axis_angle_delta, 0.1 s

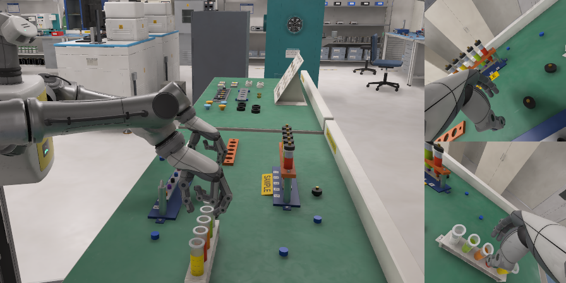R 536 -501 151, 0 0 -100, 94 -34 0, 41, tips 14 22 134, 26 79 135, 6 79 135, -11 44 71. L 618 -108 94, 0 0 -100, -94 34 0, 55, tips 13 -16 134, 26 -86 136, 7 -87 135, -11 -44 71. Base. Camera 397 -1249 567, 19 92 -33, 98 -21 0

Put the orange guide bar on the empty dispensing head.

right position: 0.0 0.0 0.0; gripper: 4.1; thumb: 0.0 0.0 0.0; index: 0.0 0.0 0.0; middle: 0.0 0.0 0.0; ring: 0.0 -0.1 -0.1
left position: 3.6 4.4 -0.6; rotation: -0.24 -0.85 0.48 0.3; gripper: 5.5; thumb: 0.0 0.0 0.0; index: 0.0 0.0 0.0; middle: 0.0 0.0 0.0; ring: 0.0 0.0 0.0
